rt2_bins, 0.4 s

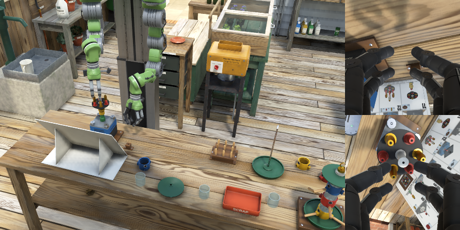R 524 10 311, 9 2 -100, 86 50 9, 32, tips 18 -23 146, 18 24 146, -18 27 146, -18 -24 146. L 454 183 101, 21 -6 -97, 26 97 0, 24, tips 18 20 147, 18 -20 146, -18 -20 146, -18 20 147. Base. Camera 1894 823 1270, -78 -22 -58, -28 96 1

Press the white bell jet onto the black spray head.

0 128 129 132 119 136 128 216 128 132 128 128 124 128 128 124 128 128 133 128 128 128 128 128 128 128 207 128 128 128 128 128 128 128 128 128 128 128 128 128 128 128
